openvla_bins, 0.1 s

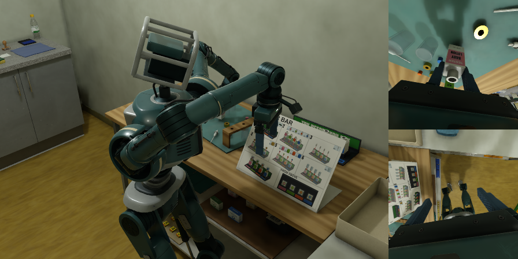R 215 33 1180, 4 87 50, -48 46 -75, 110. L 141 -126 2163, -25 73 64, -54 44 -72, 41. Base. Camera 1073, -4 -86 -50

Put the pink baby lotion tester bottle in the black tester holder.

128 128 128 128 128 128 255 132 119 120 129 137 133 72 128 128 128
